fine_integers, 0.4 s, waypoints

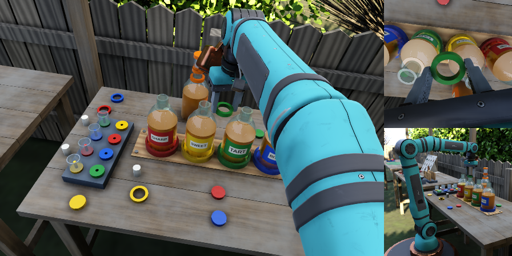R 498 -63 248, 0 1 -100, -3 100 1, 52. Camera -23 169 691, 70 -19 -69, -18 -98 9
49817,-6270,24783,-448,31375,142,5240

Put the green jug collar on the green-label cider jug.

51038,-14133,24837,-457,31378,-18,4652
